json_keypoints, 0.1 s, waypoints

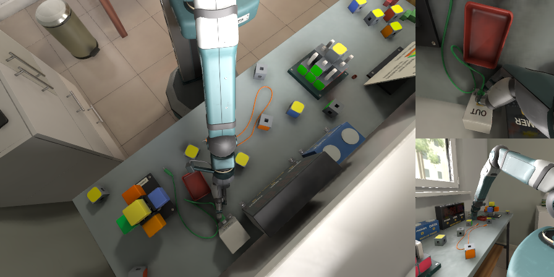R 764 -199 36, 93 -33 -14, -10 15 -98, 0, tips 17 35 124, 16 57 125, 7 44 68. Camera 686 -197 639, -25 7 -97, 34 94 -2
{"arm": {"points": [651.8, -159.4, 52.7, 764.9, -200.2, 45.8, 762.9, -197.2, 25.7], "thumb": [17.0, 35.2, 124.1], "index": [15.9, 57.3, 125.5], "middle": [6.9, 44.1, 67.5]}}

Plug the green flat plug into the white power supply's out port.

{"arm": {"points": [655.8, -158.9, 51.9, 769.1, -199.1, 45.1, 767.2, -196.2, 25.4], "thumb": [16.8, 38.5, 123.1], "index": [15.9, 53.9, 124.4], "middle": [6.8, 44.4, 66.9]}}
